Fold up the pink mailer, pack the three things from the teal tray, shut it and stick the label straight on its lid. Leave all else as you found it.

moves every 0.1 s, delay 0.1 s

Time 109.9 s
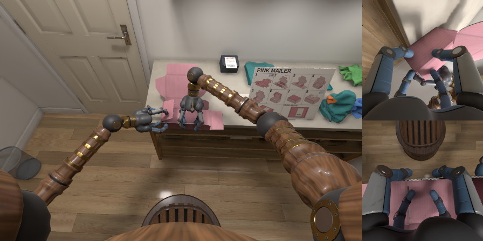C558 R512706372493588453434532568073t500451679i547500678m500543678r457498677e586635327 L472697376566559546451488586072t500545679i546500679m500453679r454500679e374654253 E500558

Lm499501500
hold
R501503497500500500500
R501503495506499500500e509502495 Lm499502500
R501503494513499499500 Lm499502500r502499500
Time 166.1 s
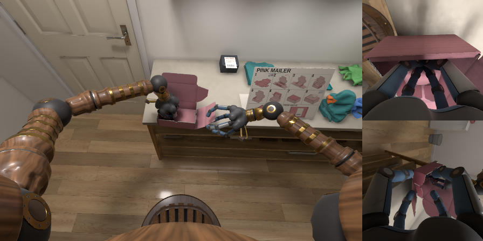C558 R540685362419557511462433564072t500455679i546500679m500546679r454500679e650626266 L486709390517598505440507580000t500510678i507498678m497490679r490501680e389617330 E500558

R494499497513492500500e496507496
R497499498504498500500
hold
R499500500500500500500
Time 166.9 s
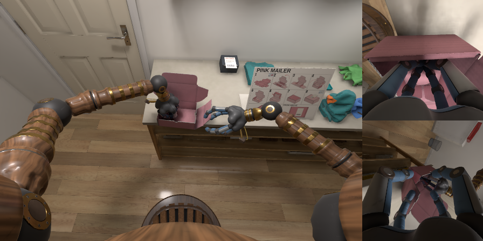C558 R537684361418556512452421538072t500455679i546500679m500546679r456500679e648629264 L486709390517598505440507580000t500510678i507498678m497490679r490501680e389617330 E500558

R490502499524486498500r500501500
R490503500524486498500r500501500e492510498
R490504502525486498500r499501500e492510499
R490506503526487498500
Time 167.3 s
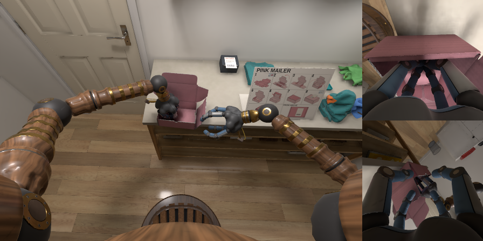C558 R533685361417553514446416496072t500455679i546500679m500546679r455500679e645634262 L486709390517598505440507580000t500510678i507498678m497490679r490501680e389617330 E500558

R490507504527487498500
R490507506528486498500
R489508508528486497500
R489509509528487497500e486514502
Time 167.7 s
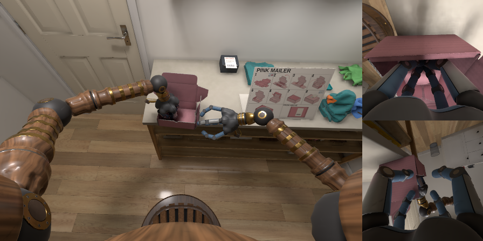C558 R529688363415549518449429452072t500455679i546500679m500546679r454500679e639641260 L486709390517598505440507580000t500510678i507498678m497490679r490501680e389617330 E500558

R490508509527489497500e487512502
R491506506520494495500e492507500
R491504503513499493500r500500501
R492503502510502492500
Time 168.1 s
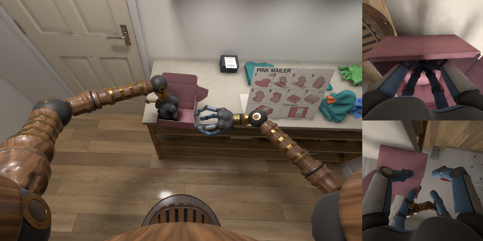C558 R525691367414546522456456422072t500455679i546500679m500546679r454501678e634646260 L486709390517598505440507580000t500510678i507498678m497490679r490501680e390617330 E500558

R493503502510502492500r500499501
R493503502510502493500r500499500
R492504503509503493500
R493504502509503493500r500499500
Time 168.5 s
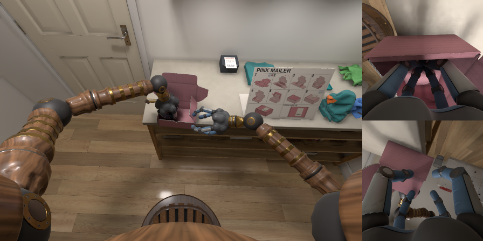C558 R522692368420551532450474417072t500455679i546500679m500546679r454501679e634646259 L486709390517598505440507580000t500510678i507498678m497490679r490501680e390617330 E500558

R495504502510503493500
R496504502510503493500r499498501
R496504502509504493500
R496505501509504493500
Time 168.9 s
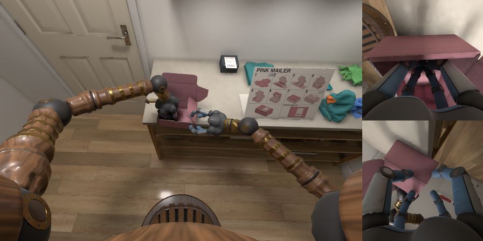C558 R520694370427553543445492417072t500455679i546500679m500546679r454501679e633648255 L486709390517598505440507580000t500510678i507498678m497490679r490501680e390617330 E500558

R496504502509504494500r500499500
R497503504506503496500
R498502505503502497500e494505501
R499502505502502497500e498501505
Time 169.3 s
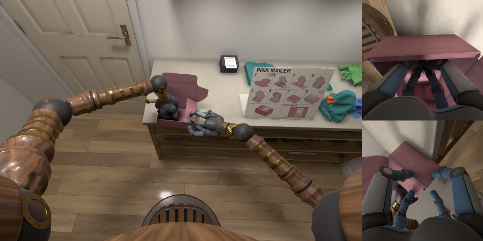C558 R519696371434553554440507420072t500455679i546500679m500546679r454499679e627653250 L486709391518598505440507580000t500510678i507498678m497490679r490501680e390617330 E500558

R499502505501502497500e498501505
R497502502500503496500r501500500e492506502
R496502500498504495500e487510499
R496503499497505495500r501501500e486510501
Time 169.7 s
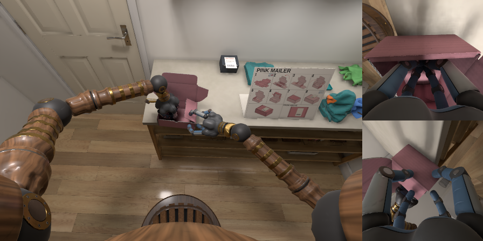C558 R519696373438554557438511422072t500455679i546500679m500546679r454499679e626653251 L486709390517598505440507580000t500510678i507498678m497490679r490501680e390617330 E500558

R496504499497505495500e489507504
R496504499496505494500e491505507
R496503499496505493500e491505510
R497504499497505493500r501501500e489507508
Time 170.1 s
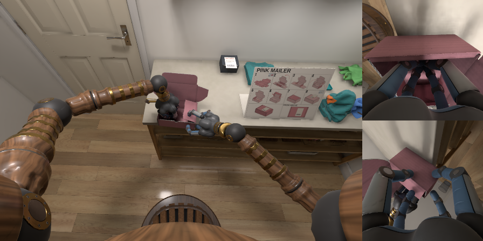C558 R518698373447561558434512426072t500455679i546500679m500546679r454500679e622656252 L486709391518598505440507580000t500510678i507498678m497490679r490501680e390617330 E500558

R497505499497505494500
R497505499497504495500
R498505500497503496500
R499505500497502498500
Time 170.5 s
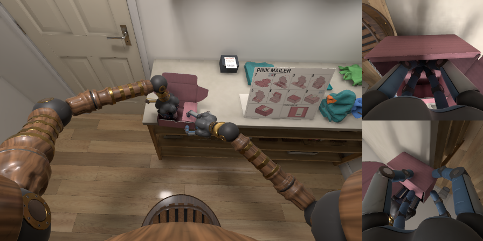C558 R517700372456568559430515430072t500455679i546500679m500546679r454500679e617659253 L486709390518598505440507580000t500510678i507498678m497490679r490501680e390617330 E500558

R500505500498501499500
R500505500498500500500
R500506500498499501500
R501506501499498502500r502500499
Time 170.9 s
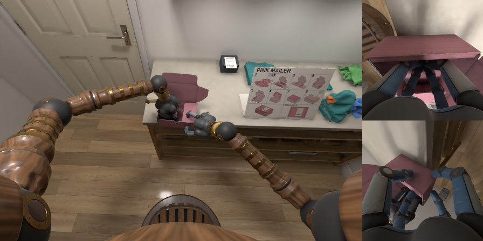C558 R517702372458570557429514431072t500455679i546500679m500546679r454500679e616660254 L486709390518598505440507580000t500510678i507498678m497490679r490501680e390617330 E500558

R501507501499498502500
R501507501499498503500
R501507501499497505500r501499500e507495503
R502508500499496505500e510493504
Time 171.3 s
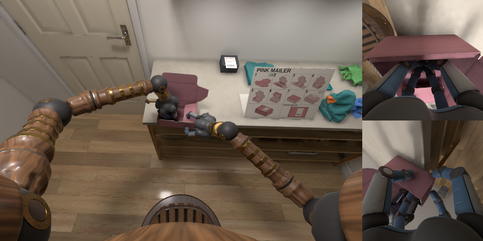C558 R517704373454569555430510429072t500455679i546500679m500546679r454501678e618659256 L486709390518598505440507580000t500510678i507498678m497490679r490501680e390617330 E500558

R503508500499496505500e512491506
R503508501498496506500e514490509
R503507502499496506500r503499500e514489510
R502505501499497504500r504499500e509492507
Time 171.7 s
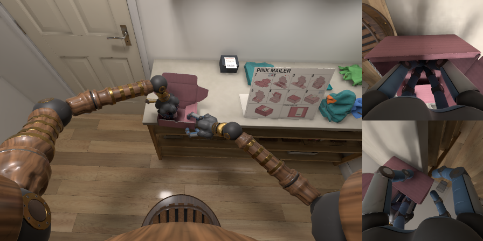C558 R518707373445566551434503425072t500455679i546500679m500546679r452500679e623655257 L486709391518598505440507580000t500510678i507498678m497490679r490501680e390617330 E500558

Rr505498500e503497504
R501501500r506498499
hold
Rr507498499
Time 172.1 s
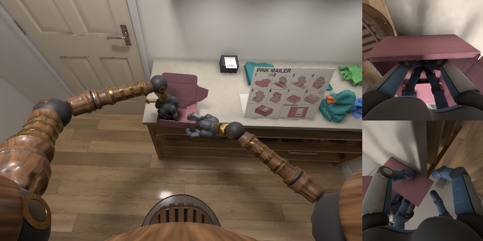C558 R518708373441564549436500423072t500455679i546500679m500546679r452501680e626653259 L486709390518598505440507580000t500510678i507498678m497490679r490501680e390617330 E500558

Rr507498498 L502503497
Rr507498498 L505494496e501496503
Rr507498498 L507486496t500478486e500492505
L507478496
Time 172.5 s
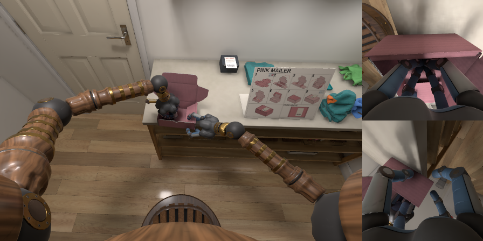C558 R518708373441564549436500423072t500455679i546500679m500546679r454501679e626653258 L487708389518598504440507580000t500510678i507499679m497490680r490502680e390617330 E500558

Rr506497499 L506478495
L505481496
L503487498499494497500
L502493499497486493500
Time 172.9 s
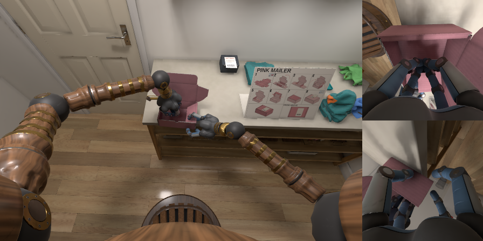C558 R518708373441564549436500423072t500454679i546500679m500546679r454499679e626653258 L490700388518598505440507580000t500510678i507498679m497490680r490501680e389613331 E500558

L501496500495480490500t500479486i469502477m503534476r534499476
L502496499493476489500t500485490i477502484m502525483r525498483
Rr505499498 L503495500492475488500t500491494i486503491m502516490r516497490e493519482
Rt500500499 L503495500491475488500t500498498i496503497m501507496r507498496
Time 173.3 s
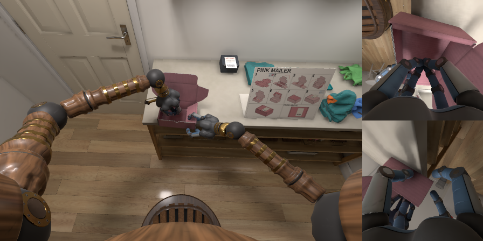C558 R518708373441564549436500423073t500454679i546500679m500546679r454499679e626653258 L491697388529596504422521559000t500510678i508498679m497490680r489501680e386620325 E500558

L502495500490475488500t500498498i496503497m501506496r506498496
L502496500489476487500i496503497m502506496
Rt500501500r505500499 L502495501488477487500r507499496
Ri498500499m500498499r504500499 L502495501487477488500
